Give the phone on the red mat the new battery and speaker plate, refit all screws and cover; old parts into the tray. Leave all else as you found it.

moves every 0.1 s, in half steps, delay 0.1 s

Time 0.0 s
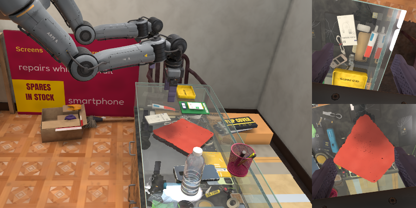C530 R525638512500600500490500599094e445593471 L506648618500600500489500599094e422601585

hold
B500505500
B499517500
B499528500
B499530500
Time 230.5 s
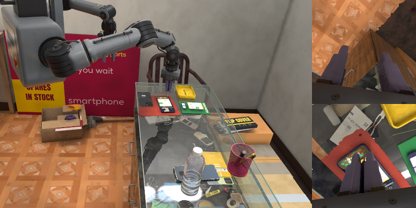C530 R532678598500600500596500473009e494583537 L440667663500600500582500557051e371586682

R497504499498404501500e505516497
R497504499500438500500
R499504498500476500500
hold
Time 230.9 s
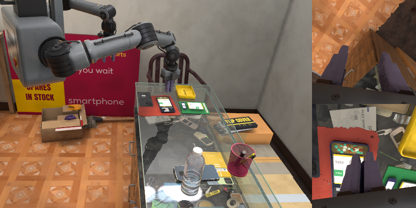C530 R532678598501600500587500549009e495584537 L440667663500600500582500557051e371586682

hold
hold
hold
hold
hold
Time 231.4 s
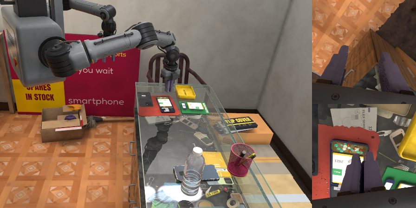C530 R532678598500600500586500551009e494584537 L440667663500600500582500557051e371586682

R500498500
R500492500500508500500
R500492500500550500500
R500496500500594500500
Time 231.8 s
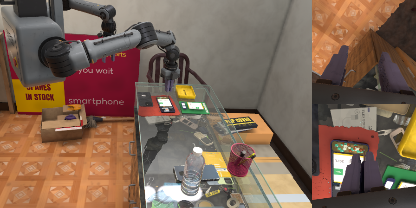C530 R532677598500600500587500549009e494584537 L440667663500600500582500557051e371586682

R500500500500614500500
R500500500500616500500
R502500499500616500500e503516498
R502500499500616500500e500502500
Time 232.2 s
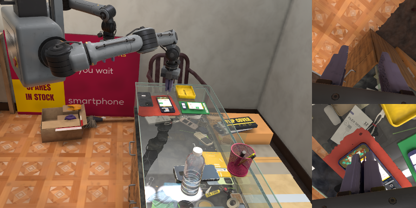C530 R532676598500600500596500472009e496589536 L440667663500600500582500557051e371586682

R500500500500616500500e498496501
R500500500500616500500e500500500
R500500500500616500500e500500500
R502500499500618500500e500498500
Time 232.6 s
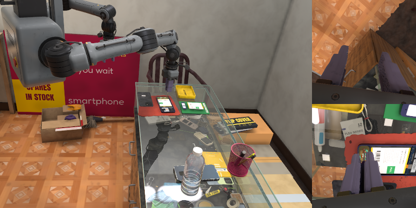C530 R532676598500600500527500404009e496589536 L440667663500600500582500557051e371587682

R500500500500616500500e501500497
R499500498500616500500e502506496
R499500498500618500500e502504499
R500500500500618500500e498494501
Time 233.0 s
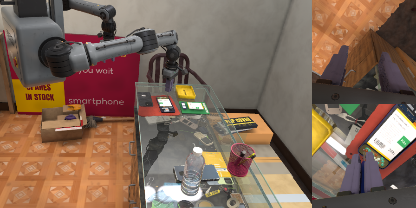C530 R532676598500600500441500419009e496590536 L440667663500600500582500557051e371587682

R500500500500616500500e498494501
R499500498500616500500e502504499
R499500498500618500500e502502499
R500500500500618500500e500500500
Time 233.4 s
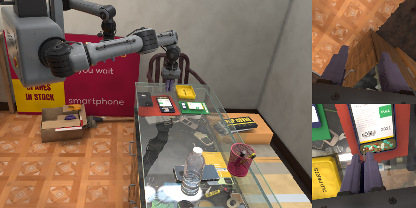C530 R532677598500600500400500495009e496590536 L440667663500600500582500557051e371587682

R498500501500616500500e500502500
R498502501500616500500e500502500
R500502500500618500500e500500500
R500502500500610500500
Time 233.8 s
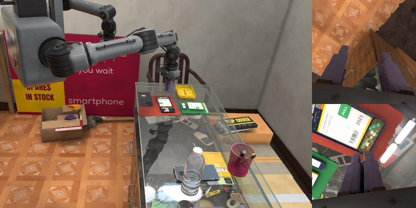C530 R532677598500600500426500567009e496590536 L440667663500600500582500557051e371587682

R498504501500566500500
R500506500500522500500
R500504500
R500504500500496500500
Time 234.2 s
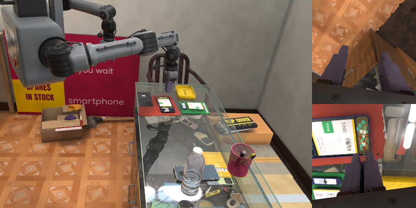C530 R532678598500600500470500595009e497592536 L440667663500600500582500557051e371587682

R500504500500478500500e499492498
R500504500500456500500
R499504498500432500500
R499504498500414500500
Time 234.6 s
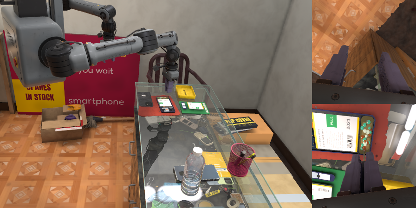C530 R532678598500600500449500586009e496590536 L440667663500600500582500557051e371587682

R499504498500400500500
R499504498500390500500
R500504500500386500500
R500504500499382498500e489472509
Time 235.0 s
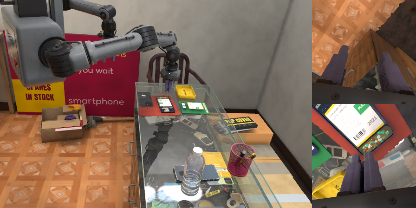C530 R532678598500600500407500536009e496587536 L440667663500600500582500557051e371587682

R500504500499382498500
R499504498500386500500e497494506
R500504500498388501500e500506500
R500504500500388500500e500504504
